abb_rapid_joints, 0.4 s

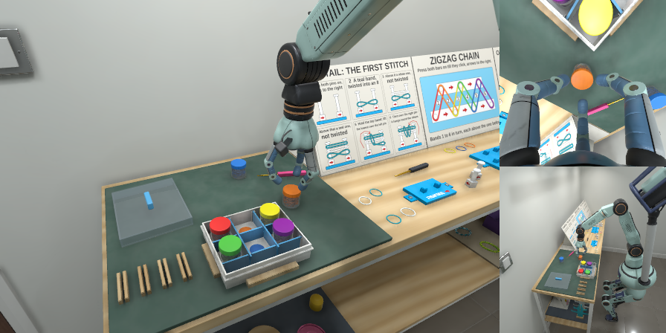R joints -3 12 108 0 48 -7, 429 21 81, 0 0 -100, 98 18 0, 47, tips 0 -31 147, 27 16 147, -27 16 147. Torso joints 161. Base. Camera -40 334 440, 79 -35 -51, -41 -91 0
MoveAbsJ [-2.7,12.3,108.4,-0.5,47.9,-7.3], vmax, fine, tool0;
g_MoveTo 46.6;
Set_thumb [0.0,-31.3,146.6];
Set_index [27.2,15.6,146.6];
Set_middle [-27.0,15.8,146.5];
Set_torso [161.2];
Set_base [0.0,0.0,0.0];

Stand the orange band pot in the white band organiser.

MoveAbsJ [-2.8,12.5,108.9,-1.0,47.0,-6.8], vmax, fine, tool0;
g_MoveTo 48.2;
Set_thumb [0.0,-32.9,146.6];
Set_index [28.2,16.2,146.6];
Set_middle [-28.5,16.3,146.5];
Set_base [-0.1,0.1,0.0];
